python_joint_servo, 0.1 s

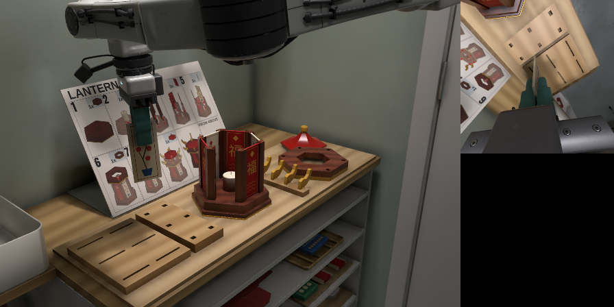R joints -75 82 93 82 -84 -88 107, 774 265 217, -4 -3 -100, -91 42 3, 6. Torso joints 523. Base. Camera 91 784 527, 62 -69 -38, -75 -66 -1
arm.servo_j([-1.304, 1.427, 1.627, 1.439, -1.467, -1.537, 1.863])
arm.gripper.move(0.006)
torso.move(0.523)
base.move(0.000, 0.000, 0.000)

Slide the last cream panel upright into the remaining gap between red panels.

arm.servo_j([-1.300, 1.435, 1.597, 1.605, -1.499, -1.606, 1.924])
arm.gripper.move(0.000)
